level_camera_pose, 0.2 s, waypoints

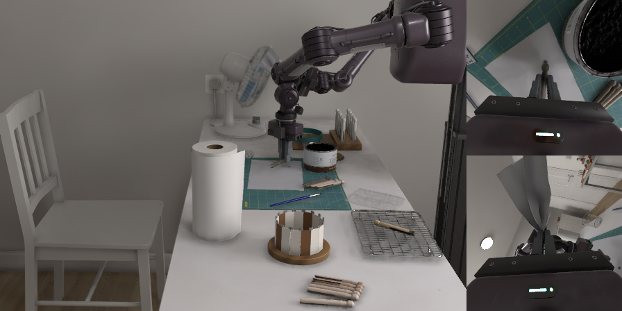R 195 411 2178, -66 -24 -71, -35 93 1, 3. L 173 645 1990, 0 100 0, 77 0 -63, 12. Base. Camera 687, 0 31 95, 100 0 0
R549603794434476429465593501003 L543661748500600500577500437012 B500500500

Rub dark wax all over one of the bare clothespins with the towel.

R548603794434476429465593502000 L543667747500600500577500437000
